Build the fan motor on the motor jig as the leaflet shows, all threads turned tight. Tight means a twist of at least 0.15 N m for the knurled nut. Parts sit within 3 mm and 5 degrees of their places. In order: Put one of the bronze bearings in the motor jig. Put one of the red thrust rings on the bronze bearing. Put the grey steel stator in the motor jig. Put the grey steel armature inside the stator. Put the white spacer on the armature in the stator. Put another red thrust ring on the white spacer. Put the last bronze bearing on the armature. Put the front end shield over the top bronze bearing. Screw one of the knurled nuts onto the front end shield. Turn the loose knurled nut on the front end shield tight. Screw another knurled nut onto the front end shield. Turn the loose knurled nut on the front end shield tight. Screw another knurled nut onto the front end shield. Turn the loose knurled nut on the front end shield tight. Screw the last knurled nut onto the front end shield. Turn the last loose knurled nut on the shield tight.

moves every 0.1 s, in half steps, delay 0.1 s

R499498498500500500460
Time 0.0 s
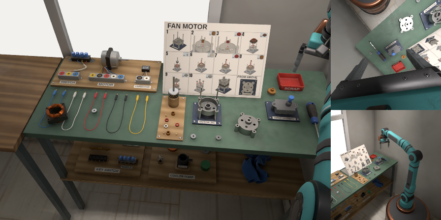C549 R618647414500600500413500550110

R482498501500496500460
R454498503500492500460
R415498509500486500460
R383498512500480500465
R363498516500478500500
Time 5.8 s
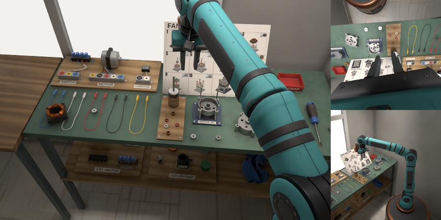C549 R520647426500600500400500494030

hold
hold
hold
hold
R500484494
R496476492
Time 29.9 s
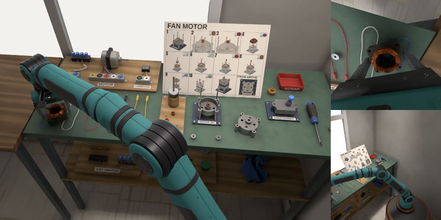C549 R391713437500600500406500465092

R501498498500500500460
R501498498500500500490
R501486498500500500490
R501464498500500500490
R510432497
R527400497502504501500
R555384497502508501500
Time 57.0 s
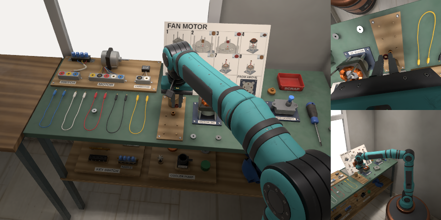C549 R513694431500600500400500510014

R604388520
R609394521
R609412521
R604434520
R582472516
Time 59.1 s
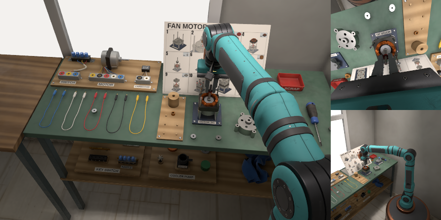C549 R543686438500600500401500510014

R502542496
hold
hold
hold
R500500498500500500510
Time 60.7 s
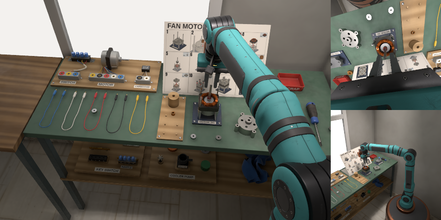C549 R542675438500600500401500510022

R469356495
R453364495
R439378494500500500504
R421416494
R411460493
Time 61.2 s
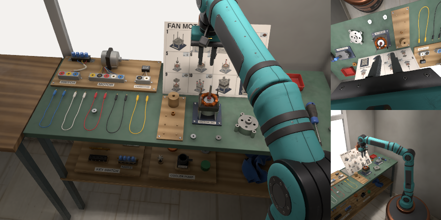C549 R534649438500600500401500510026

R407518491
R411566493
R423602494
R435622492
R449632493
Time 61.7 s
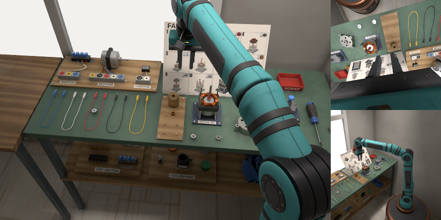C549 R517657437500600500401500510026

R459638494
R469640495
R476642496
R481642496
R487642495
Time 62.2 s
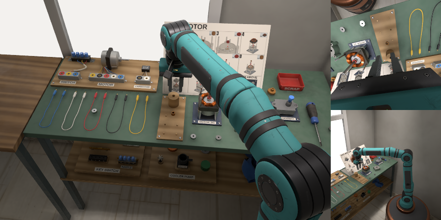C549 R510684436500600500401500510026

R492630497
R496614496
R498576496
R500542496
hold
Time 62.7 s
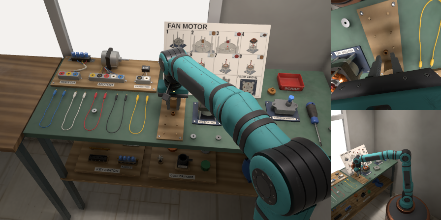C549 R508707436500600500401500510026

hold
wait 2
R502506498
R502518498
R502528500
R500530500
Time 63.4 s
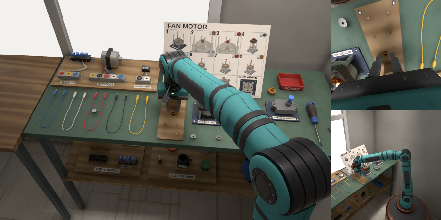C549 R508709436500600500401500510026

R500524498
hold
hold
hold
R502498498500500500474
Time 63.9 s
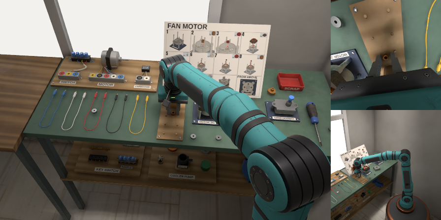C549 R508714436500600500401500510026

hold
hold
hold
R500494498
R502478498
R506458497
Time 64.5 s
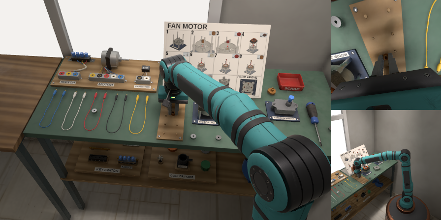C549 R508714436500600500401500510014

R518428498
R532406499
R548390499
R564384500
R574386501
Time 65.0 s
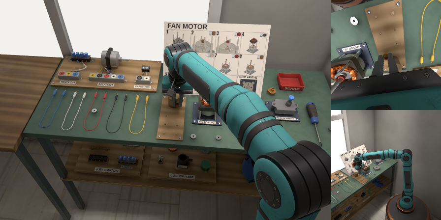C549 R513699436500600500401500510014

R585388502
R593394501
R597402502
R599414500
R593430501
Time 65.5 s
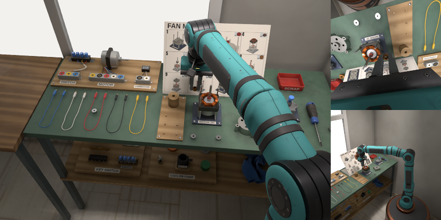C549 R530679437499600500401499510014

R576460500
R556488498
R532502499
hold
R506500497
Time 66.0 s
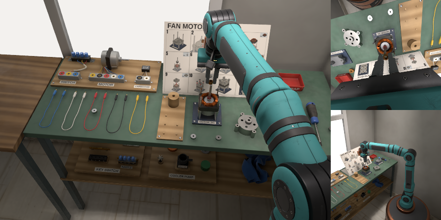C549 R542673438500600500401500510014

hold
hold
R502502498
R502508500
R502512500
R502514498
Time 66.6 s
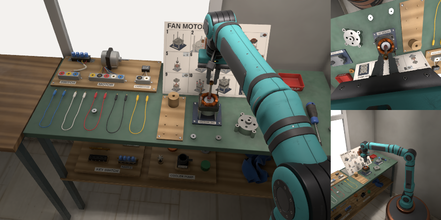C549 R543674438500600500401500510014

R500516498
R500516496
hold
R500510498
hold
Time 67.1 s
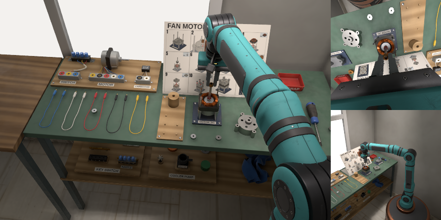C549 R543676438500600500401500510014

hold
R502508498500500500510
R502508498500500500507
hold
hold
R500486496
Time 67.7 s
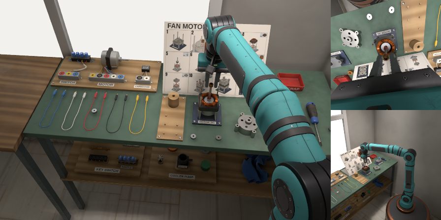C549 R543678438500600500401500510021

R500472496
R500466496
R500472496
R502482496
hold
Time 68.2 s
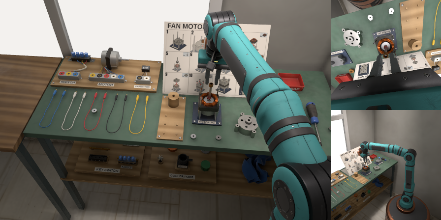C549 R543674438500600500401500510021

hold
R500496498500500500489
hold
hold
hold
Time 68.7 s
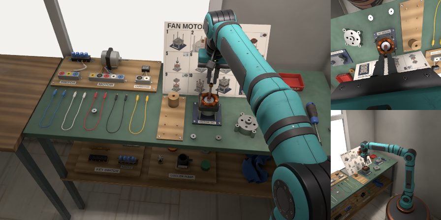C549 R543673438500600500401500510010

R502500498
R502516498
R502534498
R500550496
R500560496
R500576498
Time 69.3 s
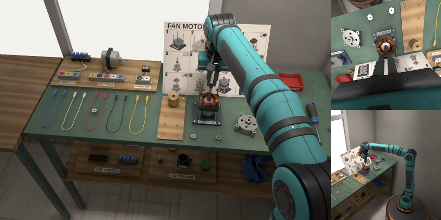C549 R543677437500600500401500510010

R500584500
R502582498
R502578498
R500560498
hold
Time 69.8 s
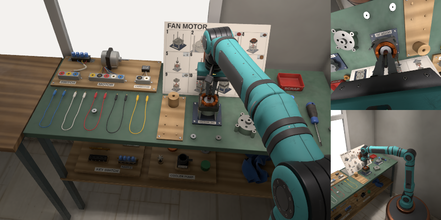C549 R543689438500600500401500510010

hold
hold
R500514498
R500502498500500500509
R500500498
R500494498500500500500
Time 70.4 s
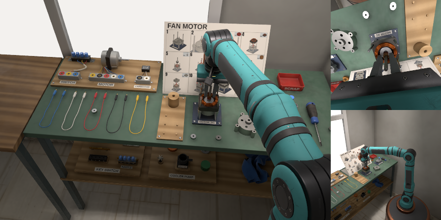C549 R543691438500600500401500510019

hold
R502488496
R502476498
R502454498
R500420498
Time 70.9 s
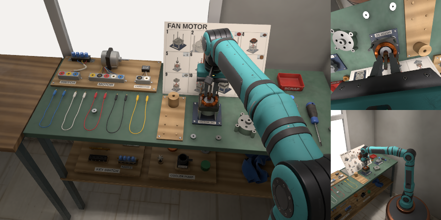C549 R543689438500600500401500510019

R502396496
R513382491
R528384483
R553408471
R576442458500500500518
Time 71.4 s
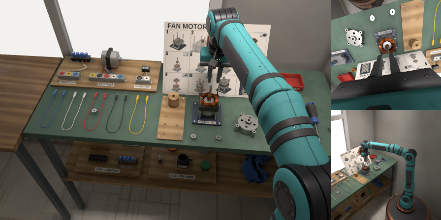C549 R545669437500600500400500510019

R597486448
R607524443
R607556443
R601576446
R590592451
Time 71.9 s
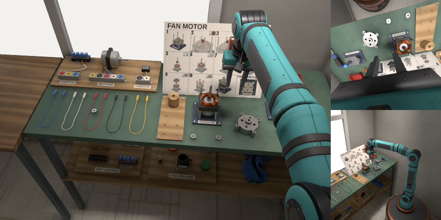C549 R564670427499600500401499510037

R580604456
R567614463
R553616469
R538608478
R523590486
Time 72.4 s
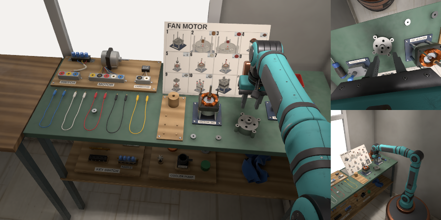C549 R578691420500600500400500510037

R511560491
hold
hold
hold
hold
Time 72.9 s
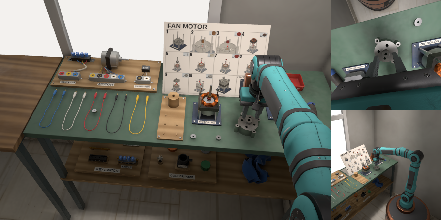C549 R580701419500600500401500510037

hold
hold
R500498500
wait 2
R500510498
R500524498
R500538498
R500540500
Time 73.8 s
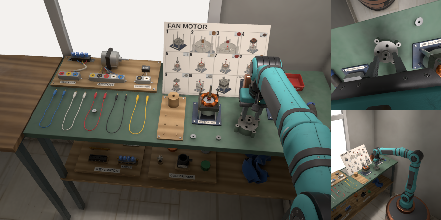C549 R580703419500600500401500510037

R500532498
hold
hold
hold
R500498498500500500462
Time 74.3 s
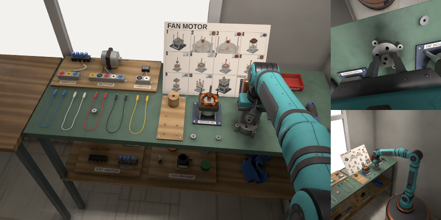C549 R580708419500600500401500510037

hold
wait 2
R500494498
R500478498
R498454498
R492424501500494500500
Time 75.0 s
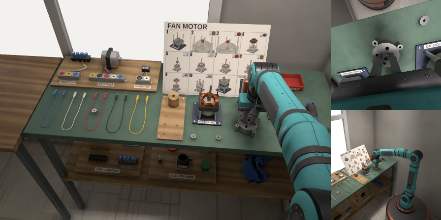C549 R580708419500600500401500510022

R482402506500488500500
R467386513500482500500
R454378522500478500500
R443374527500476500500
R437374529500474500500
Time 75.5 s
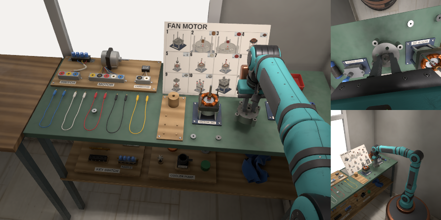C549 R576690421500600500400500502022

R432376531500474500500
R426380535500472502500
R423384538500472502500
R417392540500474502500
R412408541500478500500
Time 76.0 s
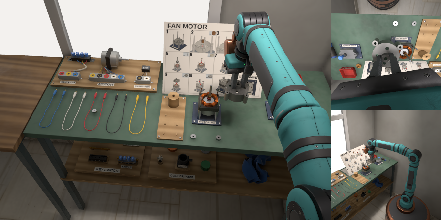C549 R564669427500600500401500486022

R412430542500482500500
R420472537
R434514531
R455562519
R473592509
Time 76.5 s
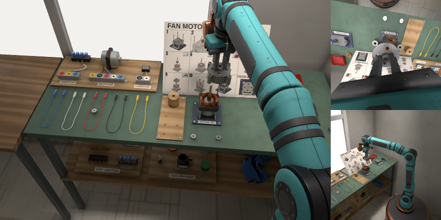C549 R546656436501600499404500473022

R487598503
R496584501
R499554498
R501526498502500501500
R501508496
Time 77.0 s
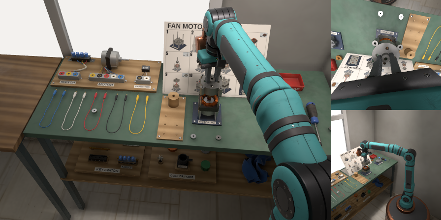C549 R543673438500600499404500473022

hold
hold
hold
R501502498
R501508498
R501516498
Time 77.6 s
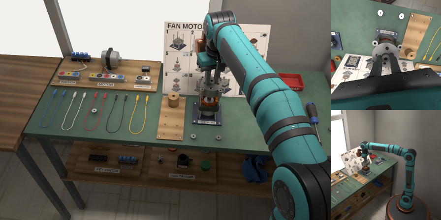C549 R543674438500600500404500473022

R501522498
R501536498
R501550498
R501560498
R501558498
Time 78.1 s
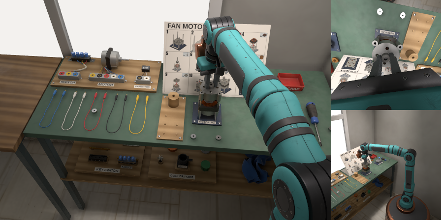C549 R543679438500600500404500473022

R501542498
hold
hold
hold
R501500498500500500512
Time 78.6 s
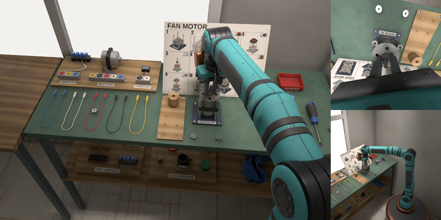C549 R543688438500600500404500473022

hold
hold
hold
R501492496
R501474496
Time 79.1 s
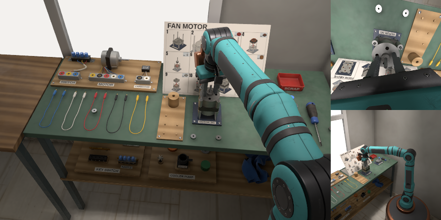C549 R543688438500600500404500473034

R499448496500496500500
R495414496500490500500
R488386499500482500500
R471370500500476500500
R454366500500472500496
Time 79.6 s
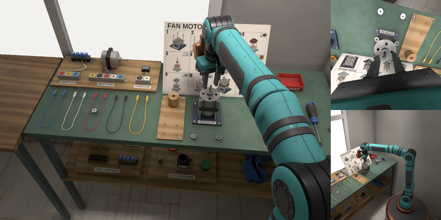C549 R542675438500600500405500468034

R428376499500470500500
R407392501500470500500
R385418502500470500500
R369442503500470500500
R358470503499470502500
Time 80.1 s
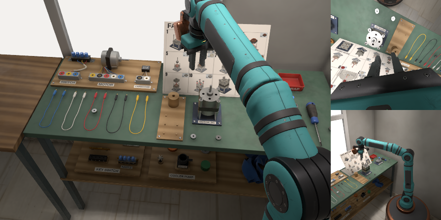C549 R526654439500600500414501450030

R355490503499470502500
R354508503499470502500
R354522503502470501500
R355534502502470501500
R358542502502472501500
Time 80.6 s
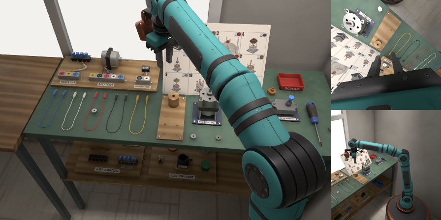C549 R498654440501600500426500433030

R363550503499472501500
R366558503499472501500
R367564502499470501500
R368568502501470502500
R372574501501470502500
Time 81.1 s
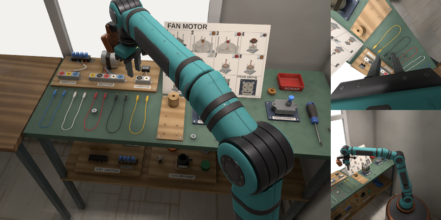C549 R471665441500600500440500420030

R376578502501470502500
R380582502501470502500
R383586503501470502500
R387592502500470500500
R392598502500472500500
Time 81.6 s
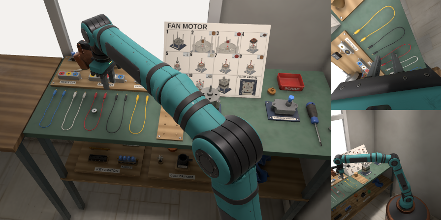C549 R447681442500600500458500409030

R400604501498472501500
R412608500501472502500
R434602500501474502500
R458588499501480502500
R477560498
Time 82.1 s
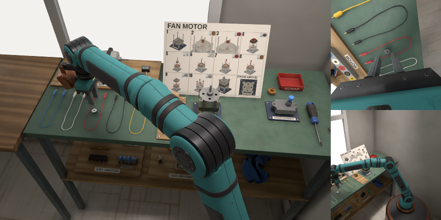C549 R429701443500600500475500403030

hold
R497508497500496500500
R500500498500498500500
hold
hold
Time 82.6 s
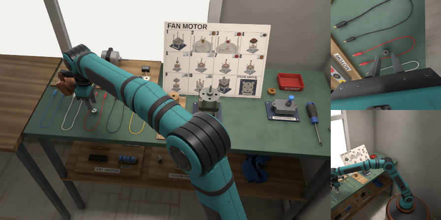C549 R427707443500600500479500402030

R502514498
R502530498
R502544498
R502548498
R502536498
hold
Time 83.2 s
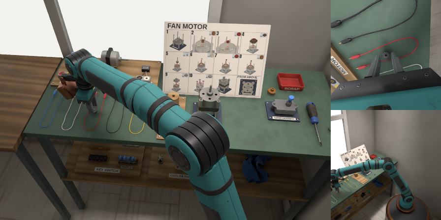C549 R428713443500600500479500402030

hold
hold
R500498498500500500470
hold
hold
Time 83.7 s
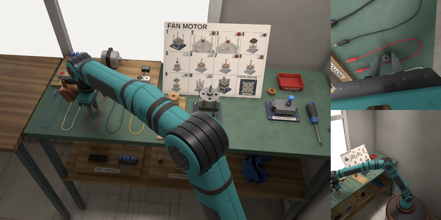C549 R428716443500600500479500402030

hold
R502492498
R502474498
R504450497500498500500
R518426496500488500500
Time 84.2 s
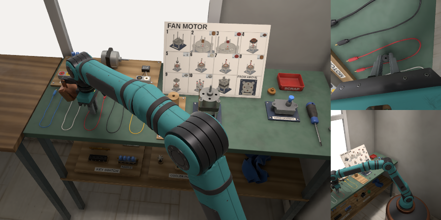C549 R428715443500600500479500402018

R536412499500476500500
R565410500500462500500
R589414500502454502500
R609424500500450500500
R618432501500448500500
